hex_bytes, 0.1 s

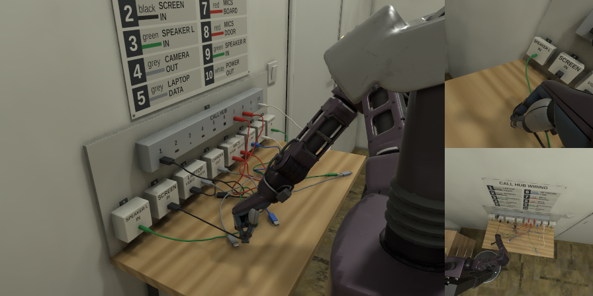R 28 507 634, -7 96 -27, -97 0 25, 0, tips 10 37 105, 14 42 105, 5 38 53, -8 36 47, -18 35 43. Base. Camera 1422, -2 40 92, 100 5 0

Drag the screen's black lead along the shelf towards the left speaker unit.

85B83281281280C7C4FFF800800800800800800800800800800800800800800800800800800
